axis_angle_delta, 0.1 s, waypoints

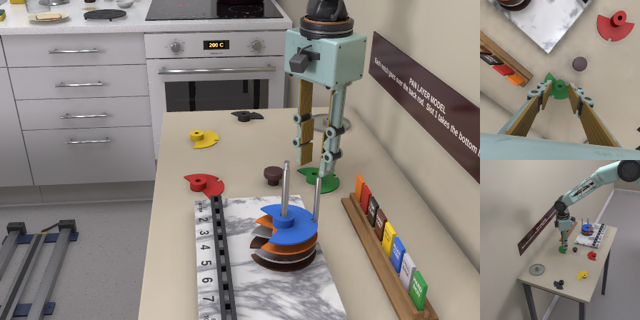R 956 55 932, 0 0 -100, -60 80 0, 46. Base. Camera 779 -788 1377, 3 88 -47, 100 -4 0

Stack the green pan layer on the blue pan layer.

position: 0.0 0.0 -1.6; rotation: 0.83 -0.55 -0.06 0.1
base: 0.0 0.0 0.0
